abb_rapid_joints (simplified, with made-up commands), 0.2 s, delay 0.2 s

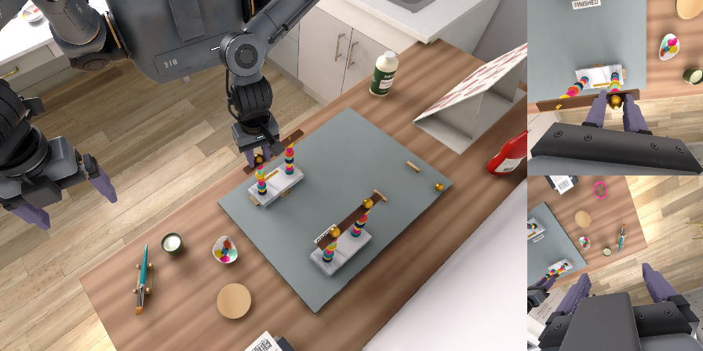R joints 148 -6 142 69 84 67 -128, 530 -313 432, 0 0 -100, 0 -100 0, 94. L joints 128 13 -115 109 -63 30 2, 422 29 206, 0 0 -100, -6 -100 0, 31. Torso joints 649. Base. Camera 892 -130 894, -51 18 -84, 42 91 -6
T_ROB_R: MoveAbsJ [148.1,-6.2,142.1,69.3,84.3,66.5,-127.5], v10, fine, tool0;
T_ROB_R: g_MoveTo 94.0;
T_ROB_L: MoveAbsJ [127.8,12.8,-114.6,108.6,-63.2,30.0,1.7], v10, fine, tool0;
T_ROB_L: g_MoveTo 30.9;
Set_torso [649.4];
Set_base [0.0,0.0,0.0];

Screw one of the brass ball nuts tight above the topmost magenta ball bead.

T_ROB_R: MoveAbsJ [148.2,-6.0,142.2,69.2,84.4,66.7,-127.3], v10, fine, tool0;
T_ROB_L: MoveAbsJ [123.1,14.4,-109.0,107.6,-70.0,27.3,50.4], v150, fine, tool0;
